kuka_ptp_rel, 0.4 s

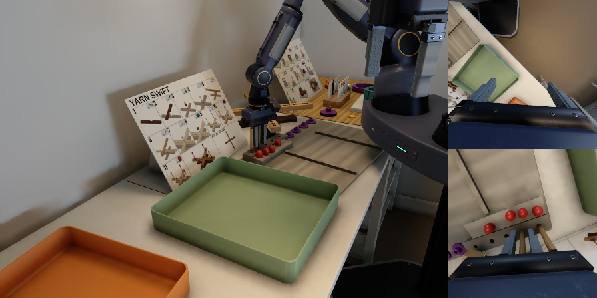R joints 1 50 -12 98 -20 31 74, 478 -248 56, -1 1 -100, 91 42 0, 24. L joints 3 8 0 87 -20 84 -1, 419 325 404, 0 0 -100, 0 100 0, 110. Torso joints 595. Base. Camera 749 803 540, -13 -90 -42, -99 16 -3

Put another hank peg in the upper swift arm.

R: PTP_REL {A1 -0.01, A2 0.03, A3 0.02, A4 -0.07, A5 0.02, A6 0.11, A7 0.00}
R: GRIP(0.1)
